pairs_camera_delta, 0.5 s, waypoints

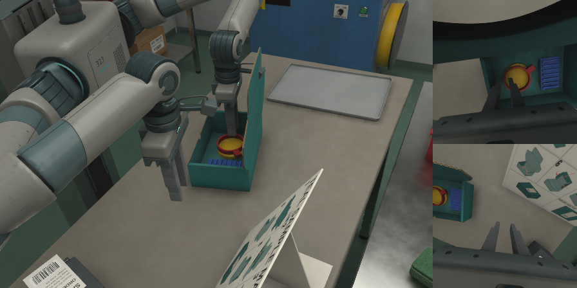R -76 89 785, 10 76 64, -20 64 -74, 30. L 48 -45 1122, 10 77 64, -23 64 -74, 22. Base. Camera 1580, -10 -77 -64

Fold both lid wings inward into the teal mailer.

R: position x=-1 y=+0 z=+0 | L: position x=-28 y=-101 z=-47 | base forward=+0 left=+0 turn_left=+0.0
